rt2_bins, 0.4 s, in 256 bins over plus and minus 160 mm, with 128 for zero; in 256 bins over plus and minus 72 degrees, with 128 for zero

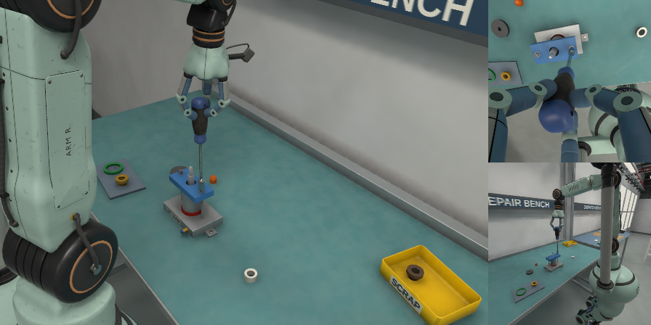R 344 134 1181, -2 8 -100, -69 -72 -5, 21, tips 0 -24 146, 6 4 139, -21 12 146. Base. Camera -145 -513 1591, 57 61 -55, 74 -67 3

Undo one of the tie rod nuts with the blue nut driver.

0 128 129 126 128 128 128 244 128 128 128 129 129 129 128 127 128 128 128 128
